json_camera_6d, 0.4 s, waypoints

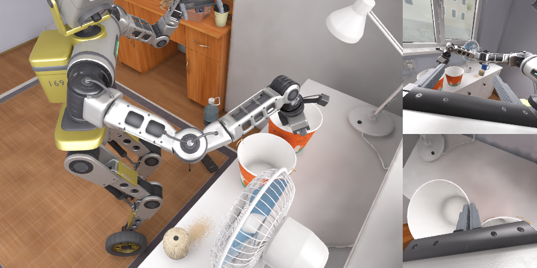R 316 -11 939, 47 51 72, 8 79 -61, 3. L 7 -404 998, 18 77 -61, -98 20 -4, 110. Camera 858, 0 -67 -74
{"right": {"position": [0.316, -0.011, 0.939], "rotation": [0.879, -0.346, -0.328, 0.081, 0.787, -0.612], "gripper": 0.003}, "left": {"position": [0.007, -0.404, 0.998], "rotation": [-0.087, -0.604, -0.792, -0.979, 0.199, -0.044], "gripper": 0.110}}

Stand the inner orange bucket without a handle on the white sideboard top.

{"right": {"position": [0.315, 0.007, 0.959], "rotation": [0.879, -0.346, -0.328, 0.081, 0.787, -0.611], "gripper": 0.000}, "left": {"position": [0.007, -0.404, 0.998], "rotation": [-0.088, -0.604, -0.792, -0.979, 0.199, -0.044], "gripper": 0.110}}
